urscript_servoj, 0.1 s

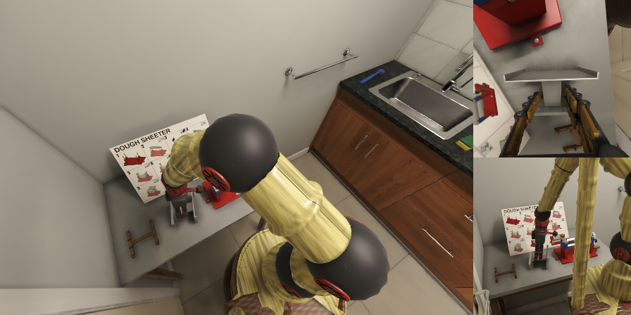R joints -37 -1 51 98 14 26 -61, 394 313 910, 1 14 -99, -100 8 0, 54. Torso joints 251. Base. Camera 44 173 1731, 54 -18 -82, -31 -95 0
servoj([-0.6486, -0.0112, 0.8841, 1.7188, 0.2394, 0.4595, -1.0568])
rq_move(150)
set_torso([0.251])
set_base([0.000, 0.000, 0.0000])

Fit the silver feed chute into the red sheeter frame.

servoj([-0.6513, 0.0031, 0.8958, 1.7098, 0.2499, 0.4398, -1.0663])
set_base([0.000, 0.000, 0.0001])
